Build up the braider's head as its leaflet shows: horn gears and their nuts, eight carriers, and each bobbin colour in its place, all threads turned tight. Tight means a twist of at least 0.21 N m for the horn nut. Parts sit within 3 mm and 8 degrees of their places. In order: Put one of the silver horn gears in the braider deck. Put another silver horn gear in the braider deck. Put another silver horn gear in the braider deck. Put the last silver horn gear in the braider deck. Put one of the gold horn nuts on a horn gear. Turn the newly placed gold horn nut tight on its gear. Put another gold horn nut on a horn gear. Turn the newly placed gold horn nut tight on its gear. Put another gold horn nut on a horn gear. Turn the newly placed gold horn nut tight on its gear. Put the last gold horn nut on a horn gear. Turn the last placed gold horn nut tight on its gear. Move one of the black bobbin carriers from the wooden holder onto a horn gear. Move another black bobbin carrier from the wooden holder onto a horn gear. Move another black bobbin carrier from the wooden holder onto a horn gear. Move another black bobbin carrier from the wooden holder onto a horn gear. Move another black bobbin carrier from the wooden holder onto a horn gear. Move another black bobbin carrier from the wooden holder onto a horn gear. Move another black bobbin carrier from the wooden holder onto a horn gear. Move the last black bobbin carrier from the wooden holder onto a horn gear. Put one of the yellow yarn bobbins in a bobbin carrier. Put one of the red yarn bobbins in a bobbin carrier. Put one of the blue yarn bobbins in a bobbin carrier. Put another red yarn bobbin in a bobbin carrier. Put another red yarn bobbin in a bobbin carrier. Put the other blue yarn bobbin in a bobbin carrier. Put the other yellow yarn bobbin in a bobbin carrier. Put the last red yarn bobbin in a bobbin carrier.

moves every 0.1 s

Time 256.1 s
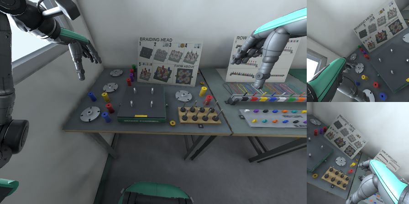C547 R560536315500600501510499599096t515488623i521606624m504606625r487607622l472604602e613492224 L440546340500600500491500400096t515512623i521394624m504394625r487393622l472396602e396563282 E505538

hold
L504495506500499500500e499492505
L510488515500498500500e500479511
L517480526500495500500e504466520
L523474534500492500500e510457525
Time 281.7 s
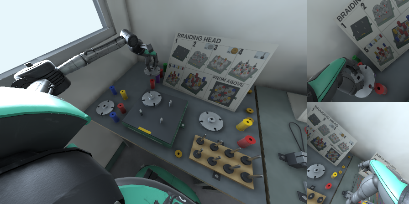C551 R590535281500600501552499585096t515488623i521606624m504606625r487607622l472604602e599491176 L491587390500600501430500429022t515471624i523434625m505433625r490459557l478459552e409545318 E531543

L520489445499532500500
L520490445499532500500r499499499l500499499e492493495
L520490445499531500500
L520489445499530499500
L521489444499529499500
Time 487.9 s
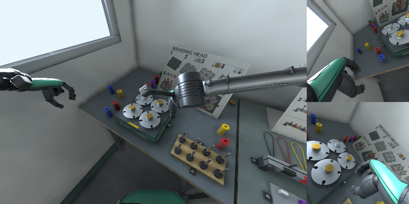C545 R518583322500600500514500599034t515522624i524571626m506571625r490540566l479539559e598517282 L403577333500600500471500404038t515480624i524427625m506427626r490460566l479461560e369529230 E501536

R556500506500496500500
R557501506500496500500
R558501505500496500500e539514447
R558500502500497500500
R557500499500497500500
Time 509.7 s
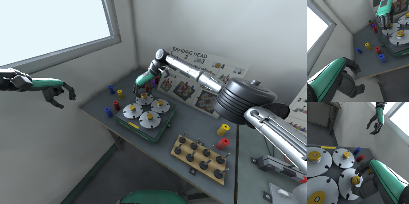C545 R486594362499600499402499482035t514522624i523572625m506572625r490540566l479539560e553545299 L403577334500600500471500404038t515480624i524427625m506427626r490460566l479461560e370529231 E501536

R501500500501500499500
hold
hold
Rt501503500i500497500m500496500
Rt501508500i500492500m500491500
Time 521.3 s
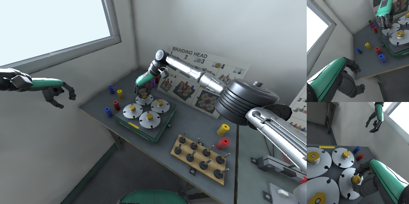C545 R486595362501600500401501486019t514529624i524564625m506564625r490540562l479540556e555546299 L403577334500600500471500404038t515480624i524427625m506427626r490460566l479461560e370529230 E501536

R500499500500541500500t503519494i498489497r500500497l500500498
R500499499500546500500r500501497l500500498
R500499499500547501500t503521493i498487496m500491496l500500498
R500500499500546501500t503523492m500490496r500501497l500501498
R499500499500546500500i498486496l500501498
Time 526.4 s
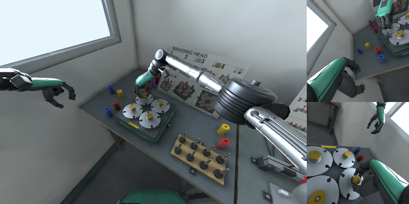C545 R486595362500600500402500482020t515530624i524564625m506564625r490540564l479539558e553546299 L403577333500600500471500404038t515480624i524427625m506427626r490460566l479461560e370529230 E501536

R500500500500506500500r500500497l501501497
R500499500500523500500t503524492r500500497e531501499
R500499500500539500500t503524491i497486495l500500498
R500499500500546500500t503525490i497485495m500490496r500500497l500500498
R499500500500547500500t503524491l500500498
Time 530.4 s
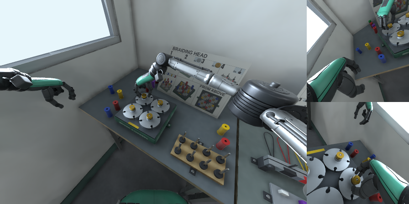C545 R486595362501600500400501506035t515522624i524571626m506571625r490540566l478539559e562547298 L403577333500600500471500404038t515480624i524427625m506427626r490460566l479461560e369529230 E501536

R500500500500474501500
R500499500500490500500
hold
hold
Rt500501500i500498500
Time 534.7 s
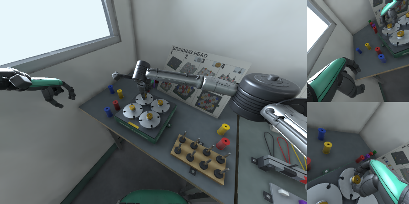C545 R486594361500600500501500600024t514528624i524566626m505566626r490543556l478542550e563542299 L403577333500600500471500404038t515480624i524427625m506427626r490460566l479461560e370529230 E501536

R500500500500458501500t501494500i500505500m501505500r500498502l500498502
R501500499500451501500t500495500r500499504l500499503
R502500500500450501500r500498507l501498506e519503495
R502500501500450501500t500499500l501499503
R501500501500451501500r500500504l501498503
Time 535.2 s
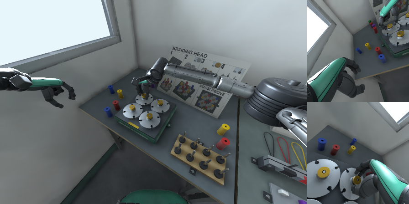C545 R486594361501600500429501571034t515522624i524571626m506571626r490541562l479540556e573544296 L403577333500600500471500404038t515480624i524427625m506427626r490460566l479461560e369529230 E501536

R501500500500452501500r500500502l501499503
R500499500500456501500r500500502
R501500500500472501500r500500502l500500502
R500500500500488501500r500500502
Rr500499501l500500501
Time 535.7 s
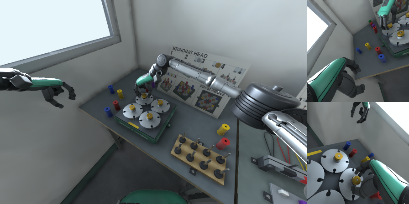C545 R486595361500600500402500520034t515522624i524571626m506571626r490541565l479539559e567548297 L403577333500600500471500404038t515480624i524427625m506427626r490460566l479461560e370529230 E501536

Rr500499501
hold
hold
hold
R501500500
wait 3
Rt500504500i500496500m500496500
Rt500509500i500494500m500494500
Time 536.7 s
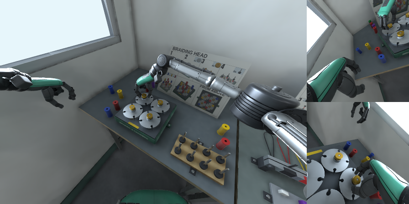C545 R486595361500600500402500520031t515524624i524569626m506570626r490540566l479539559e566548297 L403577333500600500471500404038t515480624i524427625m506427626r490460566l479461560e370529230 E501536

Rt500505500i500494500
Rt500505500i500494500m500494500
Rt500501500i500498500m500499500
Rt501512496i499494498m500494497r500500498l500501499
Rt502523492i498489496m500490495r500500497l500500498
Rt503527490i498487496m500488495l501500497
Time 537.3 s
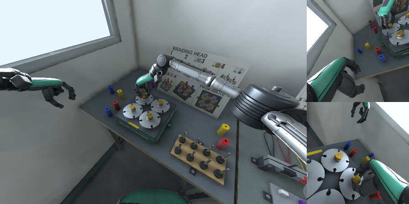C545 R486595361500600500402500520020t515530624i524564625m506565625r490540565l479539558e566549297 L403577333500600500471500404038t515480624i524427625m506427626r490460566l479461560e370529230 E501536

R500499500500504500500i498488496m500488495r500500497l501501497
R500499500500520499500t503526490i497487496m500487495r500500497l501501497
R500500500500537499500r500500497e521488497
R500500500500546500500t503525491m499488495r500500497l500500498e518492497
R500500500500548500500t503523491i498488496r500500497l500500498
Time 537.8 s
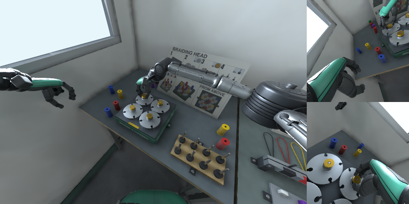C545 R486595362501600500418500557019t515531624i524564625m506565625r490540560l479540554e573546296 L403577334500600500471500404038t515480624i524427625m506427626r490460566l479461560e370529231 E501536

R499500500500550500500t503522492i498488496l500500498
R500500500500551500500t503521493m500489496r500501498l500501498
R500499501500553500500i498489497
R500499501500553499500i498490497r499501499
R500499501500553499500t503521493r499501499l500501499
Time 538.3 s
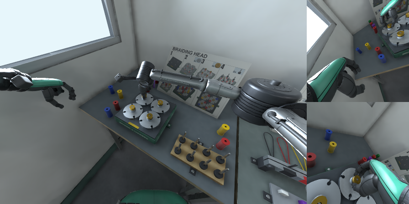C545 R486595362500600500501500600019t515530624i524563625m506565625r490541557l479541552e565545298 L403577334500600500471500404038t515480624i524427625m506427626r490460566l479461560e370529231 E501536

R500500500500553499500t503520493m500490496e453496504
R500499500500539499500i498491497r500501499
R501499500500519499500r500501499
R501499500499505500500
hold
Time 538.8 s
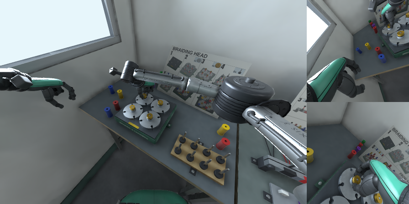C545 R486595362500600500544500590020t514530624i524563625m506565625r490542556l478542551e552544299 L403577333500600500471500404038t515480624i524427625m506427626r490460566l479461560e370529230 E501536

hold
R501499500500499500500t503514496i499494498m499493497
R501499500500498500500t501503499i500498499m500498499
R501499500500497500500t500499500i500501500m500501500
R501499500500494500500t500499500i500502500m501502500
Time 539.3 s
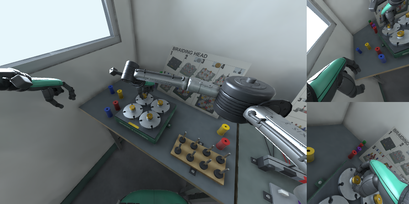C545 R486595362500600500542500591022t514528624i524564625m506565625r490542556l478542551e552544299 L403577333500600500471500404038t515480624i524427625m506427626r490460566l479461560e370529230 E501536

R501499500500479500500t500499500i500502500m500503500
R500500499499462500500t500498500i500503500m500503500e537498498
R501500499499452501500t500495500i500506500m500506500r500499502l500499501
R501500499500450501500t500495500m500504500r500497503l501497503
R500500499500450501500r500499506l500498505e532501494
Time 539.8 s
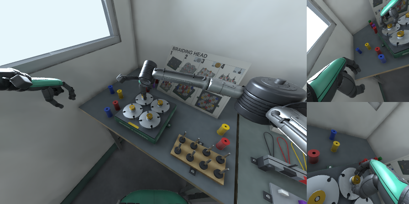C545 R486595362501600500483500598033t514523624i524570625m507571625r490541558l478540552e567544298 L403577333500600500471500404038t515480624i524427625m506427626r490460566l479461560e369529230 E501536

R499500499500450501500t501499500r500499504
R500499500500450501500r500500503l500500502
R500499500500451501500i499500500r500500502l501500502
R501500501500452501500r500500502
R500500500500453502500r500500502
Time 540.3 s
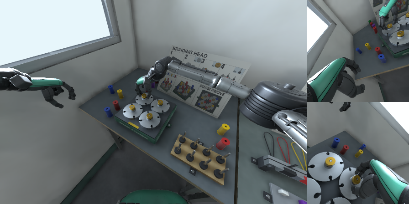C545 R486595362501600500411501545035t515522624i523572625m506572625r490540563l479539557e572546296 L403577333500600500471500404038t515480624i524427625m506427626r490460566l479461560e369529230 E501536

R499500500500467502500r500500502l500500502
Rr500500502
R500500499500497500500r500500502l500500502
hold
hold
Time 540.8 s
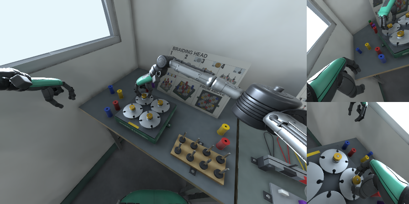C545 R486595361500600500403500525034t515522624i523572625m506572625r490540566l479539559e568549297 L403577333500600500471500404038t515480624i524427625m506427626r490460566l479461560e370529230 E501536

R500500500500500500500t500504500i500496500m500495500
Rt500510500i500490500m500490500
R500499500t500502500i500499500m500499500
R500499500t501511498i500495499m500495498r500500498l500500499
Rt502520493i499492497m499491495r500500497l500500497
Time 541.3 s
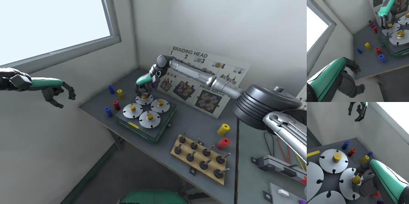C545 R486595361500600500403500525022t515529624i523566625m507566625r490540565l478539559e567549297 L403577333500600500471500404038t515480624i524427625m506427626r490460566l479461560e370529230 E501536

Rt503530489i498485496m499485494l501500497
R500499500500506500500r500500497
R499499499500523500500t503527490r500500497l501501498e515492498
R499499499500537499500l501501498
R499499499500544500500t504527489r500500497l500500498
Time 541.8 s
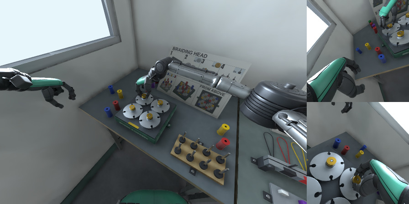C545 R486595361501600500417501556019t513531624i523563625m506565625r490540561l479540555e572546297 L403577333500600500471500404038t515480624i524427625m506427626r490460566l479461560e370529230 E501536

R499499499500545500500l500500498
R499499500500546500500t506527489r500501497l500500498
R499499501500540500500
R500499501500524500500t510526490i498489496m500485494r500501498l500501498
hold
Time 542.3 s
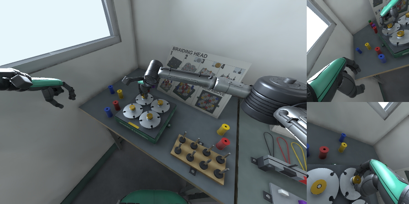C545 R486595361500600500463500593017t508531623i524563625m507564625r490541558l479541552e571543297 L403577333500600500471500404038t515480624i524427625m506427626r490460566l479461560e370529230 E501536

Rt513526490m499487495r499501499
hold
Rt514526490m499488495r500501499l500501499
hold
hold
R499499499t515526490r500501499
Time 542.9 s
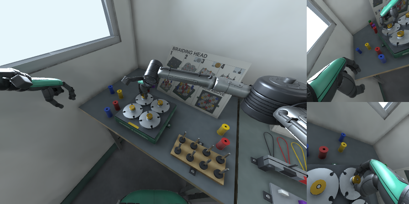C545 R486595361500600500463500593018t510531623i524563625m506564624r490542556l478542551e570543297 L403577333500600500471500404038t515480624i524427625m506427626r490460566l479461560e369529230 E501536

hold
R498499499
hold
hold
R498499499500516500500t515526490e490495503
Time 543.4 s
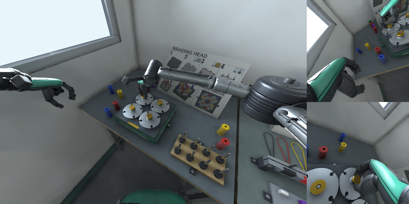C545 R486595361500600500464500593018t511531624i524563625m506564624r490543556l478542551e570543297 L403577333500600500471500404038t515480624i524427625m506427626r490460566l479461560e369529230 E501536

R498499499500529500500
R498498499500525500500t516526489
hold
R497498499500503500500i497487495m499490496
hold
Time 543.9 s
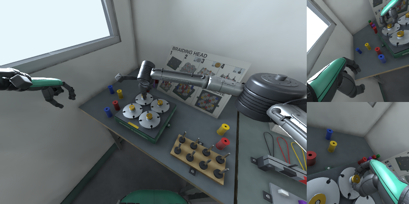C545 R486595361500600500490500600018t515531624i523565625m506563624r490543556l478542551e566542298 L403577333500600500471500404038t515480624i524427625m506427626r490460566l479461560e369529230 E501536

hold
R496499500500515500500t511527489i498485495
R496498500500528500500
R496498500501525500500
hold
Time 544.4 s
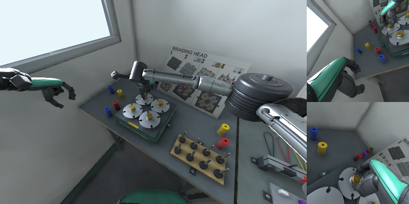C545 R486595361500600500517500599018t514531624i523564625m505563625r490543556l478542551e560542299 L403577333500600500471500404038t515480624i524427625m506427626r490460566l479461560e369529230 E501536

hold
hold
R497499501500520500500
R497499502500537500500e462498500
R497498501500532500500
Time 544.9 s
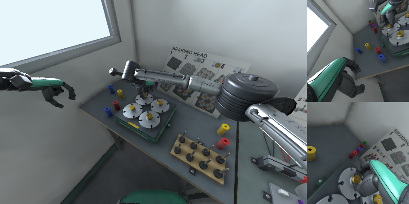C545 R486595362500600500545500589018t510531624i523564625m505564625r490543556l478542551e552543300 L403577333500600500471500404038t515480624i524427625m506427626r490460566l479461560e369529231 E501536

Rt517528488m500488495
R498499501
hold
Rt503525490m500486494
Rt495503500i500495499m500494498
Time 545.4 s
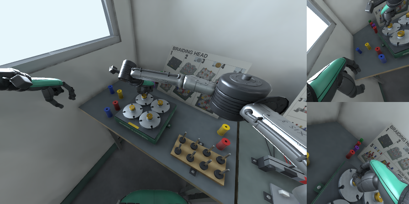C545 R485595362500600500550500586000t529553615i522559623m506561624r490543556l478542551e549542299 L403577333500600500471500404038t515480624i524427625m506427626r490460566l479461560e370529230 E501536

Rt494480508i501504501m500504501
Rt494479508i501505501m500505501
Rt494480507i500505501m500504501
Rt494483505i500504500m500503500
Rt495486503i500504500m500503500
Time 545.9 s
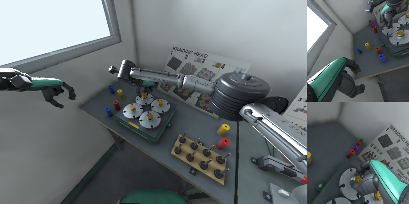C545 R485594362500600500550500586020t524532623i523565625m506568625r490543556l478542551e548542299 L403577333500600500471500404038t515480624i524427625m506427626r490460566l479461560e370529230 E501536

Rt498493501i500504500m500504500
hold
Rt497496501m500501500r500500503l500499503
Rt494496501i501501501r500499503
R501494500t494497501i501501501r500498507l501498506
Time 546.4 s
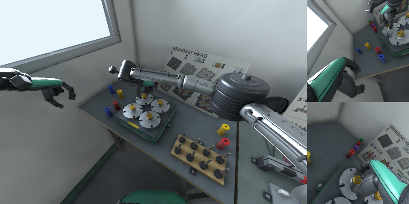C545 R485594362500600500550500586030t520525624i523569625m506571625r490542558l478541553e549542299 L403577333500600500471500404038t515480624i524427625m506427626r490460566l479461560e370529230 E501536

R501484499t495498500i501501500r500499504l500499504
R505478492500495500500t497499500i500501500m501500500r500499503l500500503
R511482479500486500500r500500502l500500502
R519489468500477500500
R524492461499470500500t499500500r500500502e563496493
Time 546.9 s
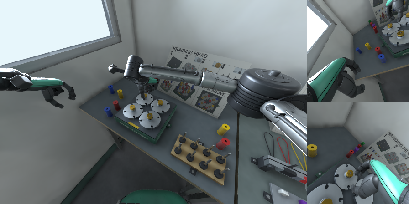C545 R490587353500600501530499595032t516523624i524570625m507570625r490541563l478540558e561540299 L403577333500600500471500404038t515480624i524427625m506427626r490460566l479461560e370529230 E501536

R524493459499465500500r500500502l500500501e564495487
R522495460499463500500e561497482
R520495463499463500500r500500502e556499478
R519497466499463500500l501499501e550500476
R518496468499463501500e547499473
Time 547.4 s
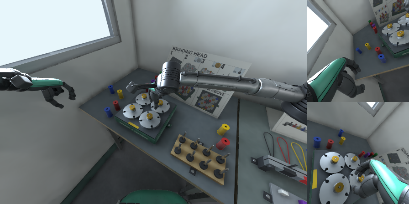C545 R501584334501600501469499595032t515523624i523570625m507570625r490541566l479539559e589538290 L403577333500600500471500404038t515480624i524427625m506427626r490460566l479461560e370529230 E501536

R518497468499463501500
R518496468499463501500
R518496468499463500500
R518496469499463500500
R518496468499463500500
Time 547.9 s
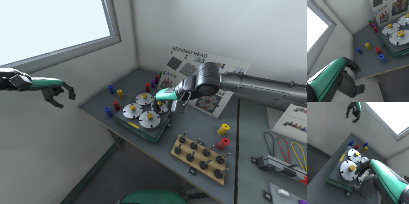C545 R509583320501600501422500563032t515523624i523570625m507570625r490541566l479539560e607538276 L403577333500600500471500404038t515480624i524427625m506427626r490460566l479461560e370529230 E501536

R519496467499463501500
R520496465499463501500
R522498463499463501500e517499476
R523500459499464500500
R521504463499469500500
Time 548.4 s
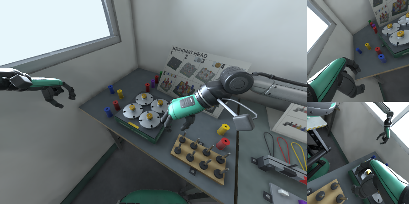C545 R520582300500600501400500500032t515523624i523570625m507570625r490541566l479539560e617538263 L403577333500600500471500404038t515480624i524427625m506427626r490460566l479461560e370529230 E501536

R516509470499477500500
R510510482499486500500
R505506492499493500500
hold
hold
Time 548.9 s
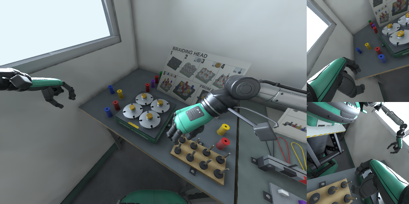C545 R524585293500600501402500482032t515523624i523570625m507570625r490541566l479539560e619539258 L403577333500600500471500404038t515480624i524427625m506427626r490460566l479461560e370529230 E501536

hold
hold
hold
R501500500
R501501500
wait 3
R500502501
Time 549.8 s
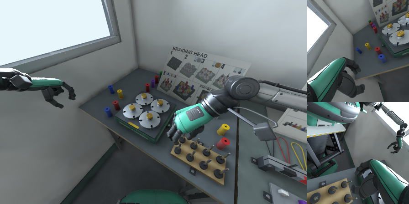C545 R524585294500600500402500482032t515523624i523570625m507570625r490541566l479539560e619539258 L403577333500600500471500404038t515480624i524427625m506427626r490460566l479461560e370529230 E501536

R499506501
R499514500
R499522500
R500527500
R500528500
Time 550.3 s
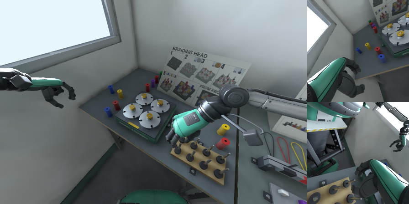C545 R523593294500600500402500482032t515523624i523570625m507570625r490541566l479539560e619542259 L403577333500600500471500404038t515480624i524427625m506427626r490460566l479461560e370529230 E501536

R501527499
R500526499
R500519500500500500500
R500511500
R500504500e500498501
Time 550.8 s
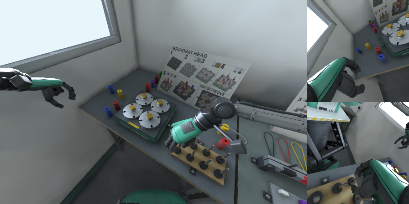C545 R524604294500600500402500482032t515523624i523570625m507570625r490541566l479539560e618546259 L403577333500600500471500404038t515480624i524427625m506427626r490460566l479461560e370529230 E501536

hold
R500500500
hold
hold
R500504500
R500509499
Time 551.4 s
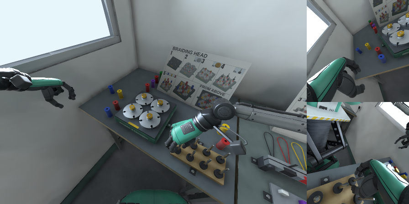C545 R524605294500600500402500482032t515523624i523570625m507570625r490541566l479539560e618545259 L403577333500600500471500404038t515480624i524427625m506427626r490460566l479461560e370529230 E501536

R500513499
R500512499
R500510500
R500506500
hold
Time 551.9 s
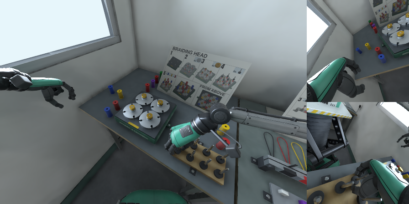C545 R524610294500600500402500482032t515523624i523570625m507570625r490541566l479539560e618547259 L403577333500600500471500404038t515480624i524427625m506427626r490460566l479461560e370529230 E501536

hold
hold
R501502500
R501500500
Rt499500500
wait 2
Rt500505500i500495500m500494500
Rt500509500m500490500
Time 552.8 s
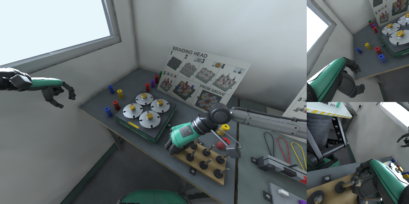C545 R524610294500600500402500482028t515525624i524568626m507568625r490541566l479539560e618547259 L403577333500600500471500404038t515480624i524427625m506427626r490460566l479461560e370529230 E501536

Rt500505500i500495500m500495500
Rt500505500i500495500m500495500
Rt500502499i500499499m500498499
Rt501512496i499495498m499493497r500500498l500500499
Rt502524492i499490497m499489495r500500497l500500497
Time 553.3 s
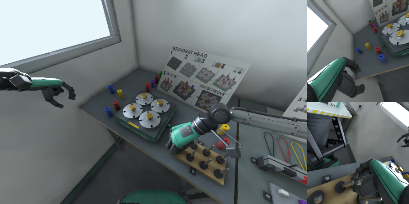C545 R524610294500600500402500482021t515528624i523565625m506563625r490541565l479539559e618547259 L403577333500600500471500404038t515480624i524427625m506427626r490460566l479461560e370529230 E501536

Rt503531489i498486496m499486494l501500497
R499497500r500500497
R499492500i498486495r500500497l501501497
R500486500500501500500t502527489i498485495
R500481500500502500500t502526490i498486495r499500497
